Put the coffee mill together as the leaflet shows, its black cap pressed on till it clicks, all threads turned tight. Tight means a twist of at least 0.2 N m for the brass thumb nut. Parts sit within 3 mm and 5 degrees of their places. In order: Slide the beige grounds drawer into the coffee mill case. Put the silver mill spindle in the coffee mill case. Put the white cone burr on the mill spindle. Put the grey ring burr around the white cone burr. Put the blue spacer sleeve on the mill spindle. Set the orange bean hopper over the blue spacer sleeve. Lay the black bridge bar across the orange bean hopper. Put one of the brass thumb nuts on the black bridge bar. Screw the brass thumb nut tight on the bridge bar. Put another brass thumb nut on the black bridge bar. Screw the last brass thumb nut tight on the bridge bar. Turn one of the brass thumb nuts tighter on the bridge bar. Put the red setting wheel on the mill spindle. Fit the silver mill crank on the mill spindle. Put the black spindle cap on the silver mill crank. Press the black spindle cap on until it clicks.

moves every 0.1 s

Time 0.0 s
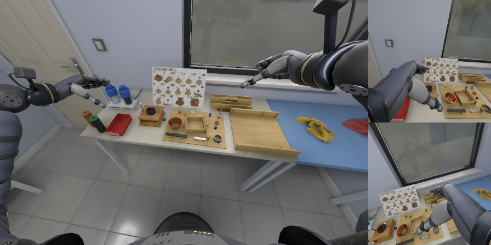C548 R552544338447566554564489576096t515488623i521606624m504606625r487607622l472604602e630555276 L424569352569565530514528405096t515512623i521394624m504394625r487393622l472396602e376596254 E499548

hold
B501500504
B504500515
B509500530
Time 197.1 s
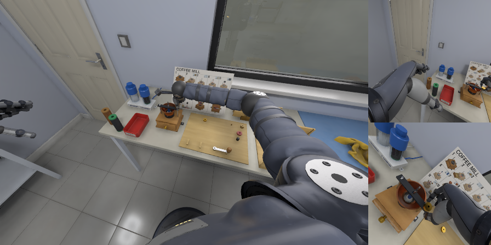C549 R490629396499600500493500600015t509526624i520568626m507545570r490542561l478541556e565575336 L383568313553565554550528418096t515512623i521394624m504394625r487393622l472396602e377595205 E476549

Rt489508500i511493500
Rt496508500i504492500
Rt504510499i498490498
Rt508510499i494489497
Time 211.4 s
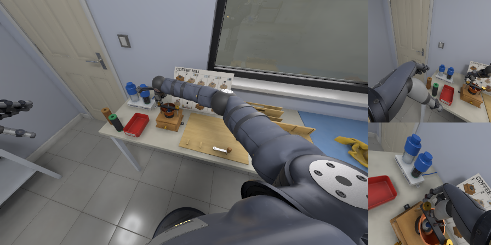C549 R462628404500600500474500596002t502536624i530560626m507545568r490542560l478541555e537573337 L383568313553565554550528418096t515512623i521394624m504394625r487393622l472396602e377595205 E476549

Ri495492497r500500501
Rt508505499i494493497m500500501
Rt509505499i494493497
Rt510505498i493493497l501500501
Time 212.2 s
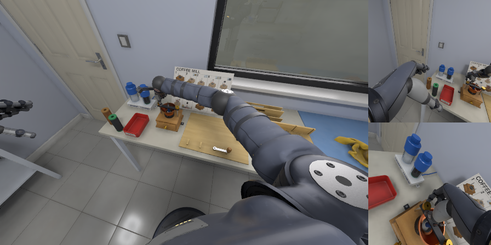C549 R462628404500600500474500596009t513530624i518564626m507545569r490542561l479541556e537573337 L383568313553565554550528418096t515512623i521394624m504394625r487393622l472396602e377595205 E476549

Rt505499499i497500499
Rt503497500i498502500
Rt503495500i499504500
Rt500496500i501503500
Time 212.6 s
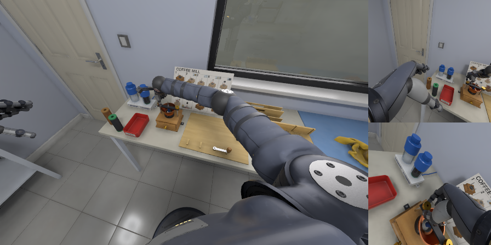C549 R462628404500600500474500596014t517527624i515567626m507545570r490542561l479541556e537573337 L383568313553565554550528418096t515512623i521394624m504394625r487393622l472396602e377595205 E476549

Rt493498500i507502500
Rt486503500i513498500
Rt484507500i515494500
Rt489508499i510492499
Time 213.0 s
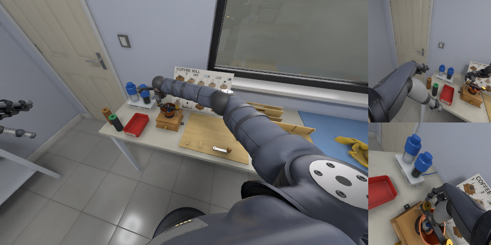C549 R462628404500600500474500596013t505528624i527566626m507545570r490542561l479541556e537573337 L383568313553565554550528418096t515512623i521394624m504394625r487393622l472396602e377595205 E476549

Rt498509499i502491499
Rt505510499i496490498
Rt508510499i494489498
Rt508506500i494492498
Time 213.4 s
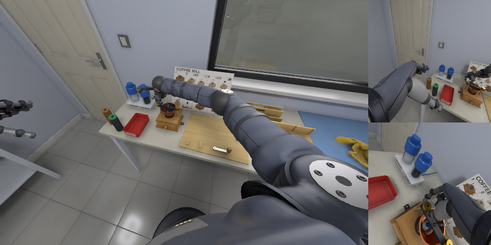C549 R462628404500600500474500596001t502536624i530560626m507545570r490542561l479541556e537573337 L383568313553565554550528418096t515512623i521394624m504394625r487393622l472396602e377595205 E476549

Rt508505500
Rt509505499i494493497
Rt510505498i494493496
Rt511505498i493492497
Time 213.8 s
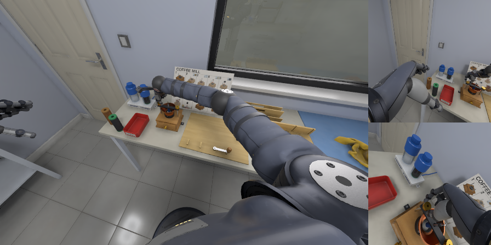C549 R462628404500600500474500596005t506534624i526562626m507545570r490542561l479541556e537573337 L383568313553565554550528418096t515512623i521394624m504394625r487393622l472396602e377595205 E476549

Rt511506498i493492497
Rt510507497i493491497
Rt508509497i494490497
Rt507509497
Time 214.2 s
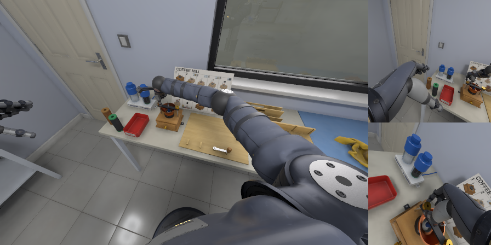C549 R462628404500600500474500596009t515530624i517564626m507545570r490542561l479541556e537573337 L383568313553565554550528418096t515512623i521394624m504394625r487393622l472396602e377595205 E476549

Rt503498500i498501500
Rt501495500i499504500
hold
Rt495497500i504503500
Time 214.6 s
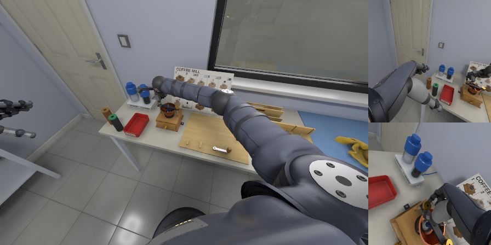C549 R462628404500600500474500596015t517526624i515567626m507545570r490542561l479541556e537573337 L383568313553565554550528418096t515512623i521394624m504394625r487393622l472396602e377595205 E476549

R500500500t488501500i511499500
Rt484505500i515495500
Rt486507500i513493500
Rt494508499i505492499
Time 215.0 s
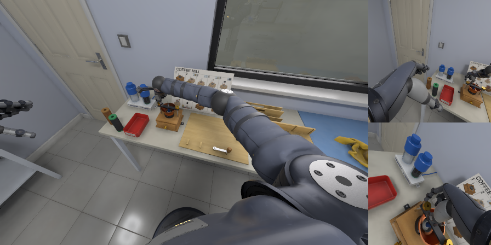C549 R462628404500600500474500596010t502529624i529564626m507545570r490542561l479541556e537573337 L383568313553565554550528418096t515512623i521394624m504394625r487393622l472396602e377595205 E476549

Rt503510499i498491498
Rt508511499i494489497
Rt509507500i495492498
Ri495493498
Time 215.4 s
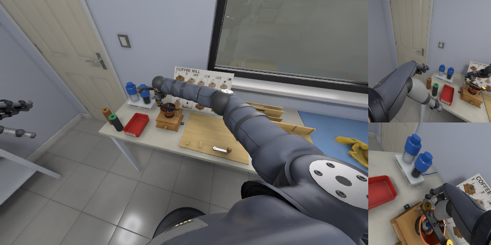C549 R462628404500600500474500596001t503536624i529559625m507545570r490542561l479541556e537573337 L383568313553565554550528418096t515512623i521394624m504394625r487393622l472396602e377595205 E476549

Rt508504499i495493498
Rt509504498i494493497
Rt510504498i493493497
Rt511505498i493493497
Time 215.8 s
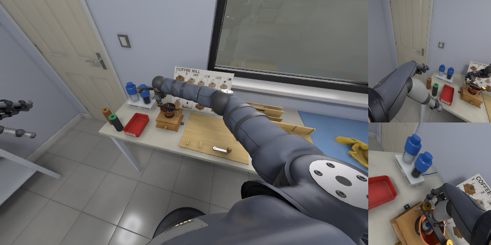C549 R462628404500600500474500596006t507533624i525562626m507545570r490542561l479541556e537573337 L383568313553565554550528418096t515512623i521394624m504394625r487393622l472396602e377595205 E476549

Rt511507498i493492497
Rt510508497i494491497
Rt508510497
Rt504500500i497500500
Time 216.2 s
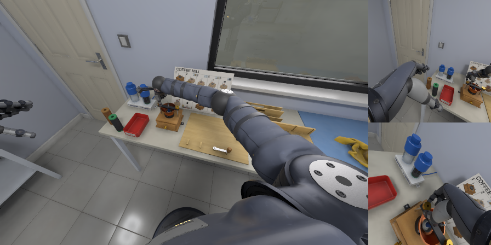C549 R462628404500600500474500596010t515529624i516564626m507545570r490542561l479541556e537573337 L383568313553565554550528418096t515512623i521394624m504394625r487393622l472396602e377595205 E476549

Rt502497500i499503500
Rt502496500i500505500
Rt498497499i502503499
Rt491499500i508501500
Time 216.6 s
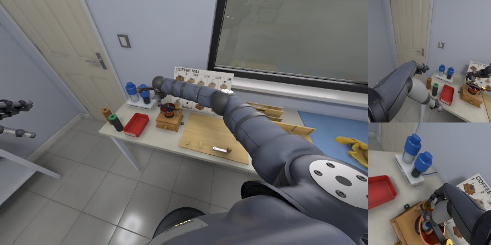C549 R462628404500600500474500596015t517526624i515568626m507545570r490542561l479541556e537573337 L383568313553565554550528418096t515512623i521394624m504394625r487393622l472396602e377595205 E476549

Rt485503500i513497500
Rt484507500i514493500
Rt491508500i509492500
Rt500510499i501491499
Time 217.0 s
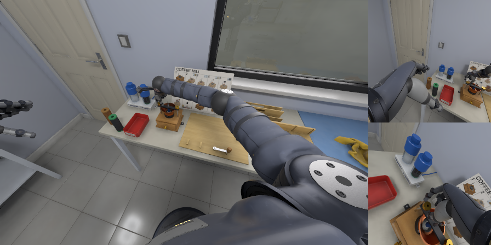C549 R462628404500600500474500596008t500531624i531563626m507545570r490542561l479541556e537573337 L383568313553565554550528418096t515512623i521394624m504394625r487393622l472396602e377595205 E476549

Rt506511499i495490498
Rt508510499i493489497
Rt508505500i495492498
Rt509505499i495493497
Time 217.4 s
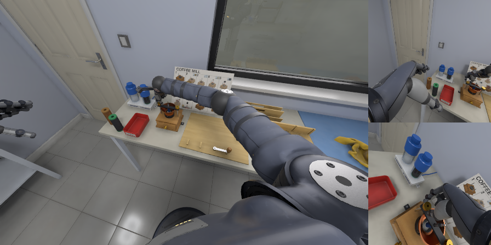C549 R462628404500600500474500596002t502536624i528560626m507545570r490542561l479541556e537573337 L383568313553565554550528418096t515512623i521394624m504394625r487393622l472396602e377595205 E476549

Rt510504499i495493497
Rt510505498i493493497
Rt511505498i493492497
Rt511506498i493492497
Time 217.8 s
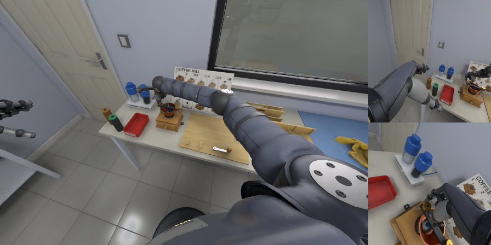C549 R462628404500600500474500596007t507532624i523563626m507545570r490542561l479541556e537573337 L383568313553565554550528418096t515512623i521394624m504394625r487393622l472396602e377595205 E476549

Rt511507498i494491497
Rt510509497
Ri498490497
Rt503498500i498502500
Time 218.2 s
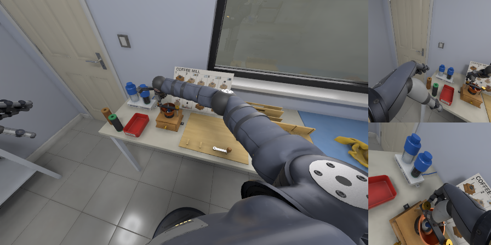C549 R462628404500600500474500596009t516530624i516564626m507545570r490542561l479541556e537573337 L383568313553565554550528418096t515512623i521394624m504394625r487393622l472396602e377595205 E476549

Rt502495500i499505500
Rt500495500
Rt495497500i506502500
Rt487501500i512498500
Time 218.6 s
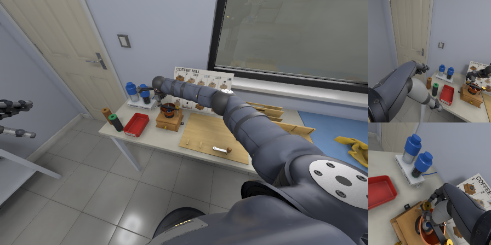C549 R461628404500600500474500596016t516525624i516568626m507545570r490542561l479541556e537573337 L383568313553565554550528418096t515512623i521394624m504394625r487393622l472396602e377595205 E476549

Rt484506500i515494500
Rt488508500i511493500
Rt496509499i504492499
Rt504510499i497490498
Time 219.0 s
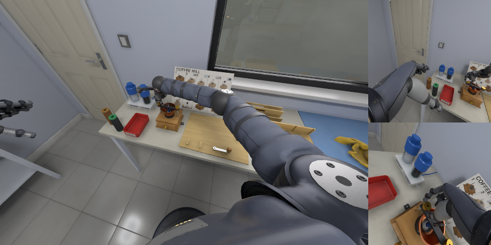C549 R462628404500600500474500596006t500532624i531562626m507545570r490542561l479541556e537573337 L383568313553565554550528418096t515512623i521394624m504394625r487393622l472396602e377595205 E476549

Rt508511499i494489497
Rt508506500i494491498
Rt508505500i495493498
Rt509504499i495493497
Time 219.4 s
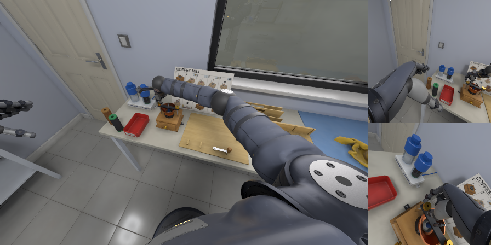C549 R462628404500600500474500596002t504535624i528560626m507545570r490542561l479541556e537573337 L383568313553565554550528418096t515512623i521394624m504394625r487393622l472396602e377595205 E476549

Rt509505498i494493497
Rt510505498i493492497
Rt510506498i492492497
Rt510507497i493491497
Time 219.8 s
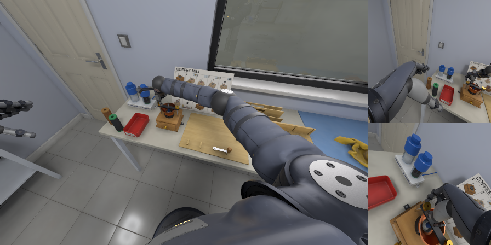C549 R462628404500600500474500596008t509532624i522563626m507545570r490542561l479541556e537573337 L383568313553565554550528418096t515512623i521394624m504394625r487393622l472396602e377595205 E476549

Rt509508497i494491497
Rt508509497
Rt503499500i497501500
Rt502496500i499504500
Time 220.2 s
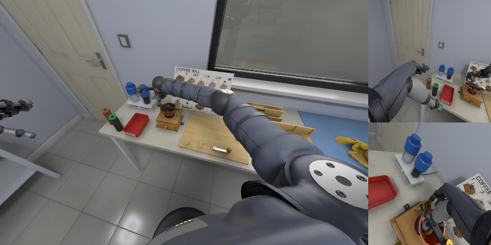C549 R462628404500600500474500596010t517529624i515564626m507545570r490542561l479541556e537573337 L383568313553565554550528418096t515512623i521394624m504394625r487393622l472396602e377595205 E476549

Rt500495500i499505500
Rt496496500i503503500
R500500500t489500500i509500500
Rt485505500i515496500
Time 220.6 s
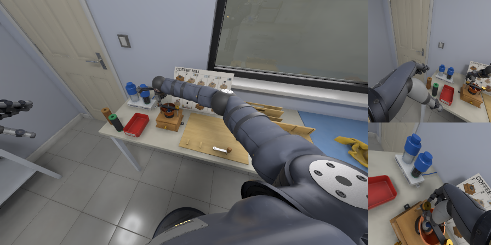C549 R462628404500600500474500596017t513525624i518569626m507545570r490542561l479541556e537573337 L383568313553565554550528418096t515512623i521394624m504394625r487393622l472396602e377595205 E476549

Rt485508499i514493499
Rt493508499i508492499
Rt501509499i499491498
Rt507510499i494489498
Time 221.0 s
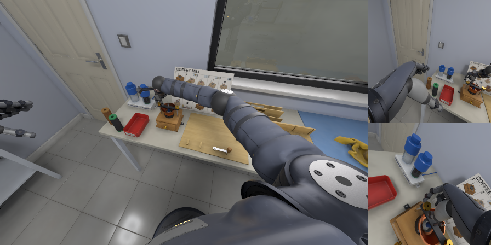C549 R462628404500600500474500596004t501534623i531560625m507545570r490542561l479541556e537573337 L383568313553565554550528418096t515512623i521394624m504394625r487393622l472396602e377595205 E476549

Rt509507500
hold
Rt508505500i495493498
Rt509504499i494494497
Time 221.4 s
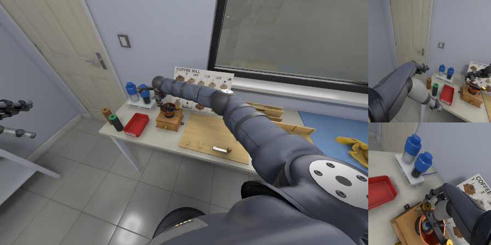C549 R462628404500600500474500596002t504535624i528560626m507545570r490542561l479541556e537573337 L383568313553565554550528418096t515512623i521394624m504394625r487393622l472396602e377595205 E476549

Rt510504498i493494497
Rt511505498i493493497
Rt511506498i493492497
Rt510508497i494491497
